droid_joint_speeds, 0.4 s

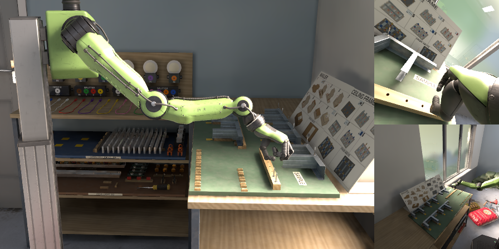R joints 39 25 53 -55 22, 668 -463 77, 6 -13 -99, 84 -53 12, 4, tips 18 33 107, 18 61 108, 6 43 74, -10 40 66. Torso joints 790. Base. Camera 19 -1610 579, 27 92 -28, 96 -28 0

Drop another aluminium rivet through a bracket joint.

[0.00, -0.01, 0.00, 0.00, 0.00, 0.96, 0.000, 0.000, 0.000, 0.000, 0.000, 0.000, 0.000, 0.000, 0.000, 0.000, 0.000, 0.000, 0.000, 0.000, 0.000, -0.120]
